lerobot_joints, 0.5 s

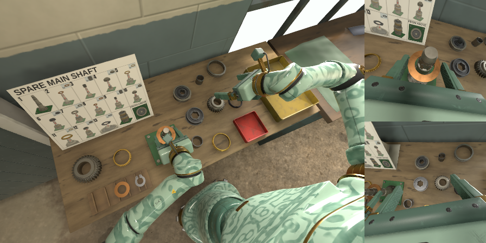R joints 95 46 -71 124 98 -111 -77, 524 -163 287, 59 7 -80, 13 -99 0, 110. L joints 65 37 -73 126 48 -101 -78, 525 97 155, 76 -14 -63, -17 -98 0, 73. Torso joints 288. Base. Camera 369 205 783, 25 -28 -93, -56 -82 10
{"right_j1.pos": 95.2, "right_j2.pos": 45.5, "right_j3.pos": -71.5, "right_j4.pos": 123.9, "right_j5.pos": 97.8, "right_j6.pos": -111.2, "right_j7.pos": -77.3, "right_grip.pos": 100, "left_j1.pos": 65.1, "left_j2.pos": 36.6, "left_j3.pos": -73.5, "left_j4.pos": 126.0, "left_j5.pos": 48.1, "left_j6.pos": -101.3, "left_j7.pos": -78.1, "left_grip.pos": 66, "t1.pos": 288.4, "forward.pos": 0.0, "left.pos": 0.0, "turn_left.pos": 0.0}

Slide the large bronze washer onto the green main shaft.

{"right_j1.pos": 95.2, "right_j2.pos": 45.5, "right_j3.pos": -71.5, "right_j4.pos": 123.9, "right_j5.pos": 97.8, "right_j6.pos": -111.2, "right_j7.pos": -77.3, "right_grip.pos": 100, "left_j1.pos": 62.5, "left_j2.pos": 37.0, "left_j3.pos": -75.6, "left_j4.pos": 124.2, "left_j5.pos": 42.5, "left_j6.pos": -97.1, "left_j7.pos": -78.8, "left_grip.pos": 57, "t1.pos": 288.5, "forward.pos": -0.1, "left.pos": -0.3, "turn_left.pos": 0.0}
